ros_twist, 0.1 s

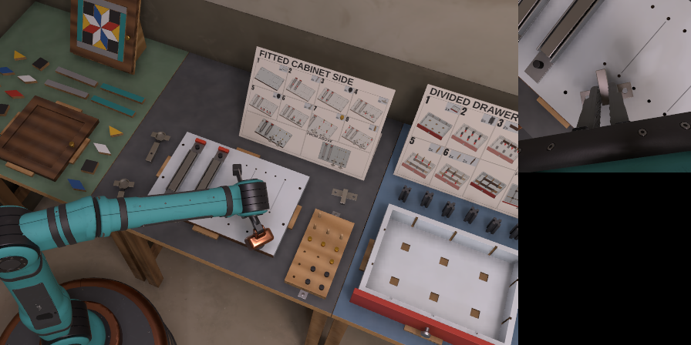R 442 -451 62, 35 30 -89, 65 -76 0, 13. Camera -249 -678 1425, 51 11 -85, 21 -98 -1

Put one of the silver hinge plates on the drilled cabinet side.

twist: {linear: {x: -0.076, y: -0.095, z: 0.005}, angular: {x: -0.01, y: 0.01, z: -1.25}}
gripper: {position: 0.000}
